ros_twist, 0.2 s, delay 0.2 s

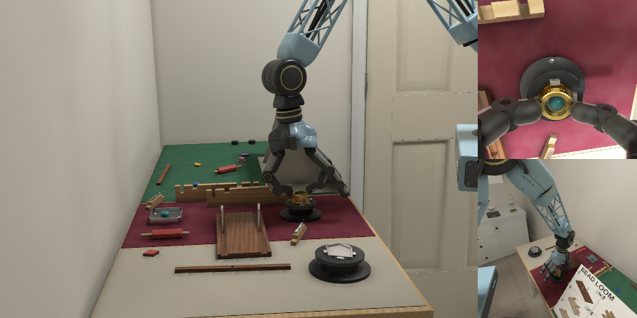R 522 216 57, -12 -3 -99, -96 -27 13, 29, tips 0 -29 158, 30 101 174, 0 24 160, -30 101 174. Base. Camera 225 1454 468, 33 -91 -25, -94 -33 -4

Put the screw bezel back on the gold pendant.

twist: {linear: {x: 0.004, y: -0.001, z: -0.010}, angular: {x: 0.06, y: -0.17, z: 0.00}}
gripper: {position: 0.014}
thumb: {thumb_x: 0.000, thumb_y: 0.000, thumb_z: 0.000}
index: {index_x: 0.000, index_y: 0.000, index_z: 0.000}
middle: {middle_x: 0.000, middle_y: 0.000, middle_z: 0.000}
ring: {ring_x: 0.000, ring_y: 0.000, ring_z: 0.000}
cmd_vel: {linear: {x: 0.000, y: 0.000}, angular: {z: 0.00}}
